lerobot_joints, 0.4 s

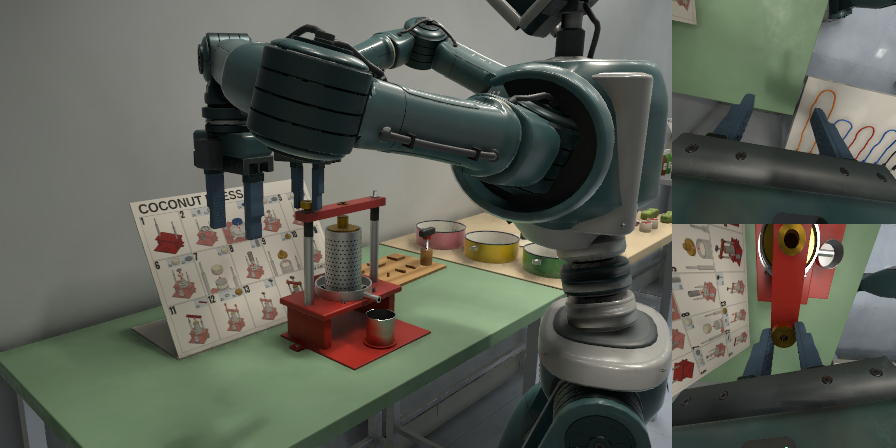R joints 119 9 -114 88 -60 74 162, 445 9 274, 0 1 -100, -100 5 0, 27. L joints 115 66 -101 113 -76 97 -64, 400 300 302, 0 0 -100, -94 35 0, 70. Torso joints 438. Base. Camera -38 929 485, 41 -88 -24, -91 -42 0
{"right_j1.pos": 119.0, "right_j2.pos": 8.7, "right_j3.pos": -114.2, "right_j4.pos": 88.4, "right_j5.pos": -59.5, "right_j6.pos": 73.5, "right_j7.pos": 161.8, "right_grip.pos": 24, "left_j1.pos": 115.0, "left_j2.pos": 66.0, "left_j3.pos": -101.3, "left_j4.pos": 113.1, "left_j5.pos": -76.2, "left_j6.pos": 96.6, "left_j7.pos": -63.7, "left_grip.pos": 63, "t1.pos": 437.6, "forward.pos": 0.0, "left.pos": 0.0, "turn_left.pos": 0.0}

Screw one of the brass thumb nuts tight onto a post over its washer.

{"right_j1.pos": 118.8, "right_j2.pos": 8.8, "right_j3.pos": -114.0, "right_j4.pos": 88.4, "right_j5.pos": -59.7, "right_j6.pos": 73.7, "right_j7.pos": 160.7, "right_grip.pos": 38, "left_j1.pos": 115.0, "left_j2.pos": 66.0, "left_j3.pos": -101.3, "left_j4.pos": 113.1, "left_j5.pos": -76.2, "left_j6.pos": 96.6, "left_j7.pos": -63.7, "left_grip.pos": 63, "t1.pos": 437.6, "forward.pos": -0.1, "left.pos": 0.1, "turn_left.pos": 0.0}
